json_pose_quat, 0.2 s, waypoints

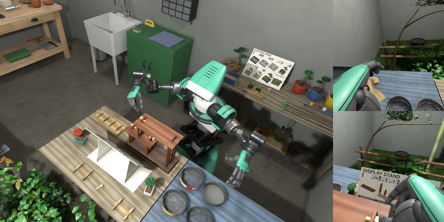R 647 -83 1188, -1 57 -82, 97 21 13, 13, tips 15 27 124, 15 66 126, 7 43 74, -10 40 66, -21 39 60. L 550 533 1200, 44 -34 -83, -75 -64 -14, 96, tips 15 31 112, 21 -124 112, 4 -124 114, -12 -125 109, -29 -121 88. Base. Camera 1185 727 2112, -50 -52 -69, -78 63 9
{"right": {"position": [0.647, -0.083, 1.188], "rotation": [0.189, -0.583, -0.756, -0.232], "gripper": 0.013, "thumb": [0.015, 0.027, 0.124], "index": [0.015, 0.066, 0.126], "middle": [0.007, 0.043, 0.074], "ring": [-0.010, 0.040, 0.066], "little": [-0.021, 0.039, 0.060]}, "left": {"position": [0.550, 0.533, 1.200], "rotation": [0.058, 0.862, -0.418, 0.282], "gripper": 0.096, "thumb": [0.015, 0.031, 0.112], "index": [0.021, -0.124, 0.112], "middle": [0.004, -0.124, 0.114], "ring": [-0.012, -0.125, 0.109], "little": [-0.029, -0.121, 0.088]}, "base": [0.000, 0.000, 0.000]}

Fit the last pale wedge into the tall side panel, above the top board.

{"right": {"position": [0.648, -0.084, 1.190], "rotation": [0.188, -0.583, -0.755, -0.232]}, "left": {"little": [-0.030, -0.121, 0.088]}}
